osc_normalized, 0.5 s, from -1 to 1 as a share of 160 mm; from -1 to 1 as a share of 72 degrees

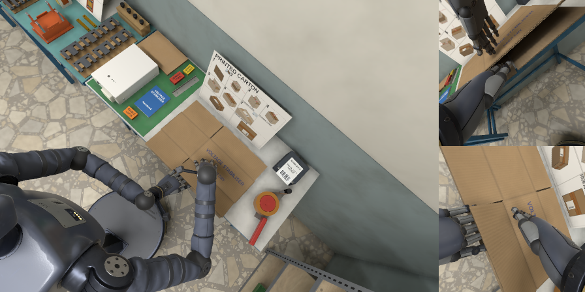R 466 -252 902, -37 -18 -91, 83 36 -41, 25, tips 55 104 75, 27 142 99, 13 147 109, -18 145 97, -40 122 87. L 370 -173 835, 6 -2 -100, -97 24 -6, 30, tips 55 -104 74, 27 -144 97, 4 -154 102, -18 -146 96, -40 -123 85. Base. Camera 309 -295 1969, 30 6 -95, 56 -82 13

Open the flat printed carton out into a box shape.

[0.028, -0.227, 0.311, -0.002, 0.000, 0.007, 0.42, 0.000, 0.000, 0.000, 0.000, 0.000, 0.000, -0.055, 0.073, -0.059, 0.000, 0.000, 0.000, 0.000, 0.000, 0.000, -0.001, -0.002, -0.010, 0.005, 0.032, 0.002, 0.39, 0.000, 0.000, 0.000, 0.000, 0.000, 0.000, -0.002, -0.008, -0.009, 0.006, 0.012, 0.008, 0.000, 0.000, 0.000, 0.000, 0.000, 0.000]
